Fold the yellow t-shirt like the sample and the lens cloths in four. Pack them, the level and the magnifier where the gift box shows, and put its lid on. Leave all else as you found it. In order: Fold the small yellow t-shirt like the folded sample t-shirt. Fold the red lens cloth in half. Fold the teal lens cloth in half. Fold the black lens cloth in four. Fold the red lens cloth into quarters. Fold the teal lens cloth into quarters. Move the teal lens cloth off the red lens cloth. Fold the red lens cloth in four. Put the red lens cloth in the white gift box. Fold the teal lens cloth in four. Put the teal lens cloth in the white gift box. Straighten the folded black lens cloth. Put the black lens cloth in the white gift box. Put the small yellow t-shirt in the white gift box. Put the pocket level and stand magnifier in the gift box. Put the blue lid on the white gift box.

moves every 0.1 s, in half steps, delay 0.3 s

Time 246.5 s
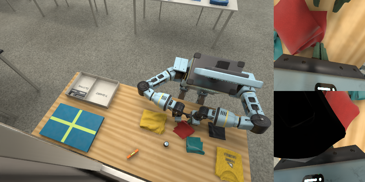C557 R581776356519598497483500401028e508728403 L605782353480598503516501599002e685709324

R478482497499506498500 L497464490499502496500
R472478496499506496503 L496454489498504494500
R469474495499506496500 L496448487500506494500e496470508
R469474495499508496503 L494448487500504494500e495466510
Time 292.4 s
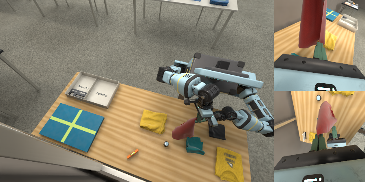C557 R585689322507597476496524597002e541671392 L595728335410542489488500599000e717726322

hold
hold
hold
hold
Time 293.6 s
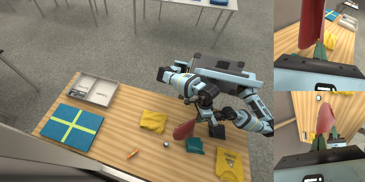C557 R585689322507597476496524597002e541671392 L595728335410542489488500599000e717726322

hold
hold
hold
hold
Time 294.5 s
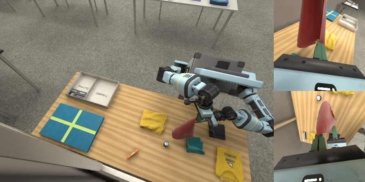C557 R585689322507597476496524597002e541671392 L595728335410542489488500599000e717726322

L525488505500500500530
L527488504
L526488502500500500540
L521490502500500500533
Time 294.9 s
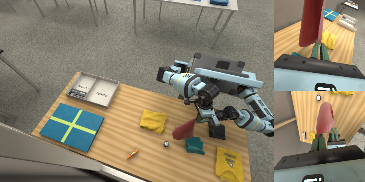C557 R585689322507597476496524597002e541671392 L598726335410542489488500599008e719725323

L515492501
L507496502
hold
L500500500
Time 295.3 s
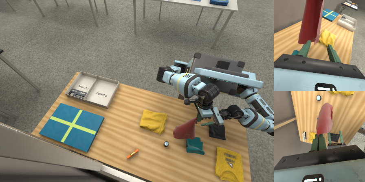C557 R585689322507597476496524597002e541671392 L603724336410542489488500599061e724724324

hold
R500500500
hold
hold
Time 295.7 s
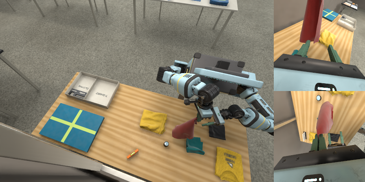C557 R585689322507597476496524597002e541671392 L604724336410542489488500599061e725724324

hold
hold
hold
hold
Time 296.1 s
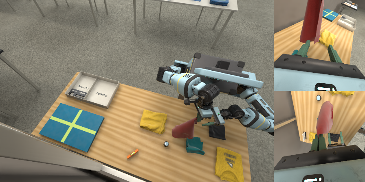C557 R585689322507597476496524597002e541671392 L604724336410542489488500599061e725724324

hold
hold
hold
hold
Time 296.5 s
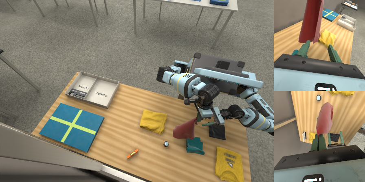C557 R585689322507597476496524597002e541671392 L604724336410542489488500599061e725724324

hold
hold
hold
hold
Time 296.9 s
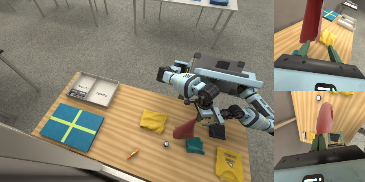C557 R585689322507597476496524597002e541671392 L604724336410542489488500599061e725724324

hold
L494504494
L488508487
L481512481
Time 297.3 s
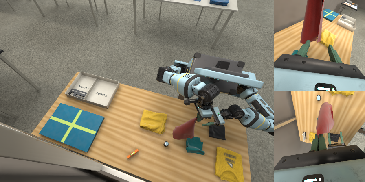C557 R585689322507597476496524597002e541671392 L604724336410542489488500599061e725724324

L476516478
L470518484
L467516494
L472512496
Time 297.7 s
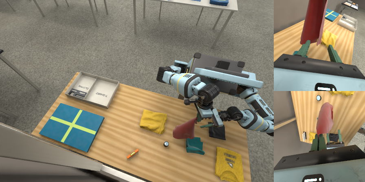C557 R585689322507597476496524597002e541671392 L601726332410542489488500599061e723725324

L480510496e486498496
Le491496499
hold
L500500500
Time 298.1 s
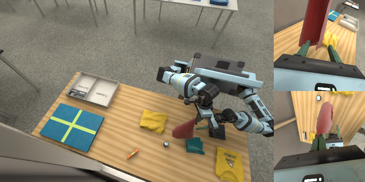C557 R585690322507597476496524597002e541671392 L594729331410542489488500599061e717727322

hold
hold
hold
hold
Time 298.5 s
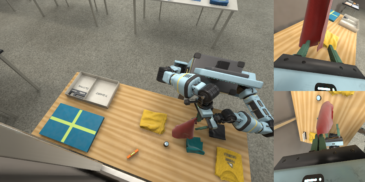C557 R585689322507597476496524597002e541671392 L593729331410542489488500599061e716727322

hold
L500500500500502500460
L500500500500502500460
L500498500500500500460
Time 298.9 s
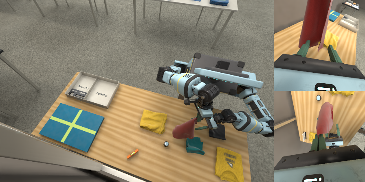C557 R585689322507597476496524597002e541671392 L593729331410542489488500599061e716727322

L500498500500498500460
hold
hold
hold
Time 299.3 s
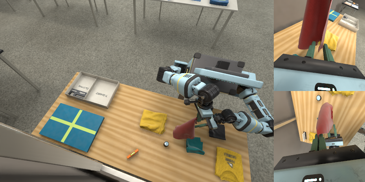C557 R585689322507597476496524597002e541671392 L593729331410542489488500599012e716727322

hold
hold
hold
hold
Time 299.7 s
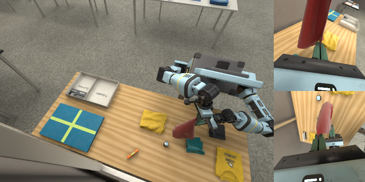C557 R585689322507597476496524597002e541671392 L593729331410542489488500599002e716727322

hold
hold
R497502505500504500500 L508498499498504494500
R497504509501506497500 L516496499498506488500
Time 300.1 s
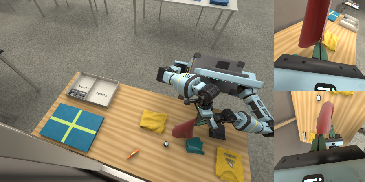C557 R585689322507597476496524597002e541671392 L593729331410542489488500599002e716727322

R495506516501510497500 L527492498498506482500
R494510521503512497500 L533488498499508477500
R493510523503514495500e479510507 L535486497498510475500
R492508521503514495500e478514505 L537486497498512475500
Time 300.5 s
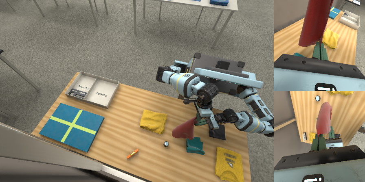C557 R585690324507597477500524597002e540671393 L596729330412547491491502600002e717724322

R492508521503514497500 L537488497498512473500
R492508521503514497500 L537488497498510473500
R492508521503512497500 L537486499498510475500
R492508521503512495500 L537486499498510475500
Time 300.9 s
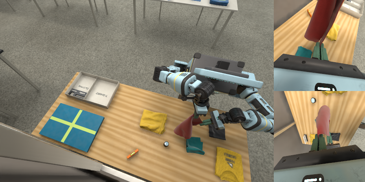C557 R583692329507597477511522597002e536673395 L604726330422562497499504600002e720716323

R494510521503514497500 L533484498496510474500
R492512521504514499500 L527482500494508475500
R492512521504512501500 L523480501492508475500e481456506
R492512521504512501500 L520478504492508473500
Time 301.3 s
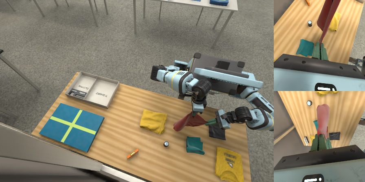C557 R582694333508597478521520596002e532674398 L612722329435576501508505600002e720710324

R492512519504512501500 L518476505492506473500
R493514519504510501500 L516476503492506475500
R493514519504510501500 L518474503490506476500
R493514519503512501500 L518474503490506476500
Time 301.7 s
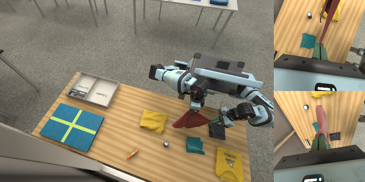C557 R581697338506598480530517594002e529675400 L616717330450587500515509598002e716701325

R492514521503512501500 L518474503492506475500
R492514521504512501500 L518474503492506473500
R492514519505512503500 L519474500490506474500
R492514519505510503500 L519474500490506476500
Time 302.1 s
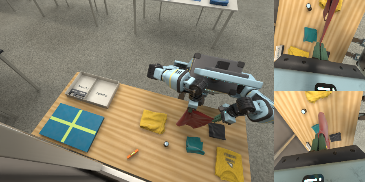C557 R580701342505598481538515591002e527675403 L620712331467594496522512597002e709693327

R490512516503508503500 L516478499492504482500
R489510512503506503500 L516486497493504485500
L513492496497502490500
R491502505 Le504490505
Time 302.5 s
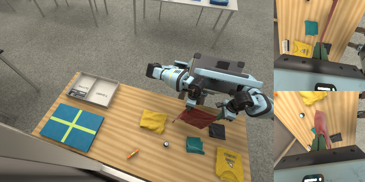C557 R580704346504598483546513588002e525676405 L623706333484598491530514595002e703685330

hold
hold
hold
hold
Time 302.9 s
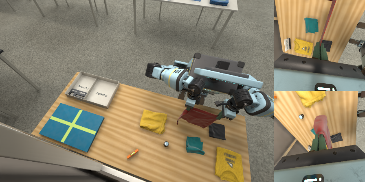C557 R580704347504599483548513587002e524676406 L624704333488599490532514594002e701682332

hold
hold
hold
hold
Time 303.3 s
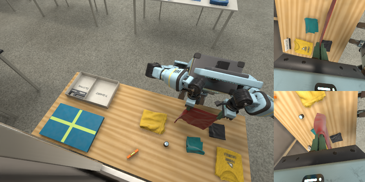C557 R580704347504599483548513587002e524676406 L624704333488599490532514594002e701682332

hold
hold
hold
hold
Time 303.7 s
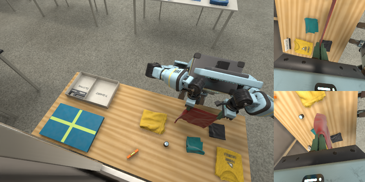C557 R580704347504599483548513587002e524676406 L624704333488599490532514594002e701682332

hold
hold
hold
hold
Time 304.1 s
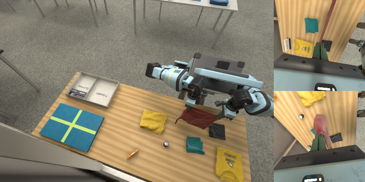C557 R580704347504599483548513587002e524676406 L624704333488599490532514594002e701682332

hold
hold
hold
hold
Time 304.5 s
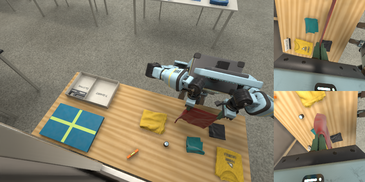C557 R580704347504599483548513587002e524676406 L624704333488599490532514594002e701682332

hold
hold
hold
hold
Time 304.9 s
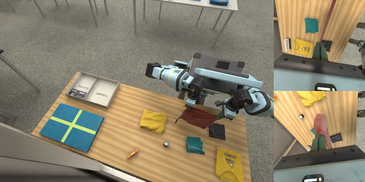C557 R580704347504599483548513587002e524676406 L624704333488599490532514594002e701682332

hold
hold
hold
R490504501 L508502493
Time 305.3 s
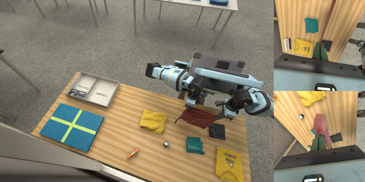C557 R580704347504599483548513587002e524676406 L624704333488599490532514594002e701682332

R493512498504496505500 L512510490499496498500
R496522493506490506500 L514520485501496496500
R501534485509484508500 L518530477502496493500
R504542480511480509500e514508470 L521538474504496492500
R505546477511478509500e516510470 L523542474504498492500
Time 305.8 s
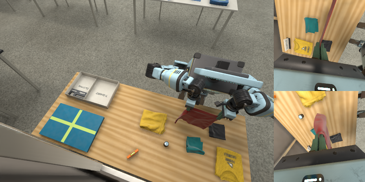C557 R580707346504599485545512589002e524677404 L624706332489599490532513594002e701683331

R505548482509476510500 L522542478504498492500
R501550496505476509500 L518546492
R497552511501476508500 L514548506
R495552523500476506500 L514552512497498499500
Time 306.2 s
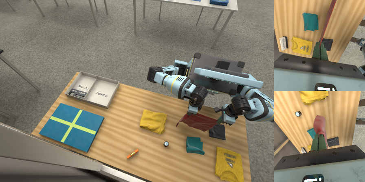C557 R583716341502600492530507595002e527680397 L627715328494600494531508595002e703688329

R495550525500478506500 L515550514496498499500
R496550528500482506500 L517548520496498499500e520514496
R498546534501486508500 L519544526496498499500e525508498
R499544538499490509500 L520542529496498499500
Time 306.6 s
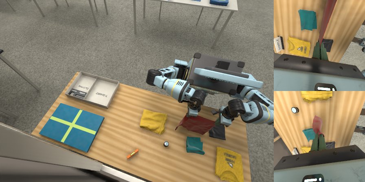C557 R585725344501600491516509598002e525683397 L628724331494600493531509595002e705692327

R498542540498490507500 L522540531496498499500
R498542539498490507500 L520540529496498499500
R497542537500490506500e490504509 L519540527496498499500
R495536531501492508500e494502506 L519534521
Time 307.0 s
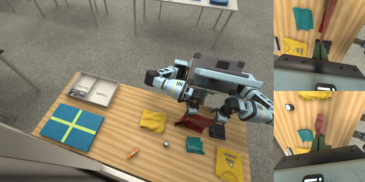C557 R587736352500599488506512599002e521687398 L631735338493599490531512594002e709695326

R495526525 L517524515497498499500
R492516515502496506500 L514514506
hold
hold
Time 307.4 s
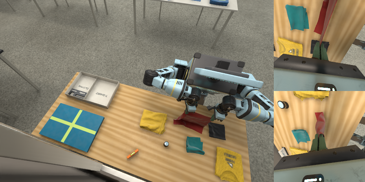C557 R589742357500599486502514599002e520688399 L633741344492599488531514594002e710697326

hold
hold
hold
hold
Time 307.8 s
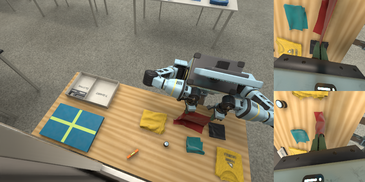C557 R589743358500599485501515599002e519689399 L633742344492599488530514594002e710697325

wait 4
R487504504 L510500493 B499500500
R485504500 L510500491 B498500500
R485504499 L509502489 B497500500
R486504496 L508502485 B495500500
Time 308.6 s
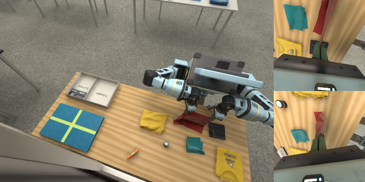C557 R589743358500599485501515599002e519689399 L633742344492599488530514594002e710697325

R485504492 L507500483 B494500500
R484502488 L507500481 B492500500
R483502486 L505502477 B491500500
R483504485 L505502475 B490499500
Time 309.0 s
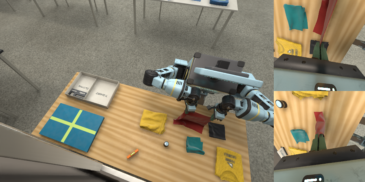C557 R589743358500599486501514599002e520689400 L633742344492599488531514594002e710698327

R482504483 L505500471 B489499500
R481504479 L503502470 B488499500
R480502477 L505502469 B487500500
R480502477 L504502467 B486500499
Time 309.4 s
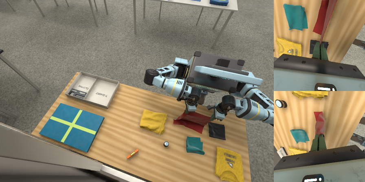C557 R590743358500599486501514599002e521690403 L633742344492599488530514594002e711699330

R479502475 L504502465 B485499499
R479504473 L503502463 B484499500
R478504471 L500500462e504498501 B484499500
R478504471 L502500461 B484500500
